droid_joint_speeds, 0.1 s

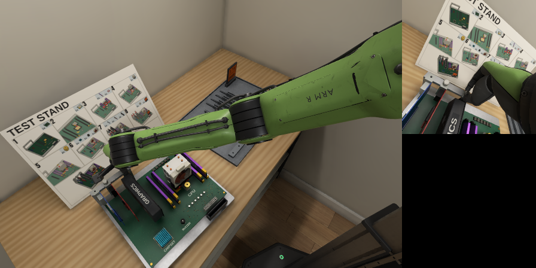R joints 13 35 63 -64 69, 466 -552 112, 0 0 -100, 28 -96 0, 2, tips 14 33 125, 17 57 126, 7 45 70, -10 41 62. Torso joints 919. Base. Camera 390 -117 730, -25 -57 -78, -91 41 0

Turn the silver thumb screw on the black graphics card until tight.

[0.01, 0.00, -0.01, 0.01, 0.00, 0.93, 0.001, -0.033, 0.001, -0.004, 0.030, 0.000, 0.000, 0.000, 0.000, 0.000, 0.000, 0.000, 0.000, 0.000, 0.000, 0.00]
